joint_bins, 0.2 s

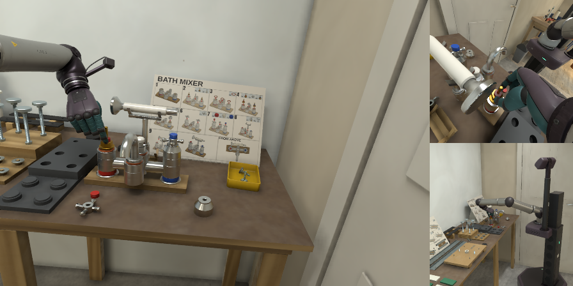R joints -48 68 -56 45 15 110 153, 584 166 130, 20 -30 -93, -77 -64 4, 7, tips 16 31 124, 16 61 126, 6 45 63, -10 43 57, -22 42 51. Torso joints 604. Base. Camera 35 -284 407, 90 23 -36, 29 -95 12

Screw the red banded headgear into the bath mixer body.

124 125 127 135 126 121 124 16 125 122 129 127 134 130 128 128 127 128 128 127 128 128 128 128 128 128 128
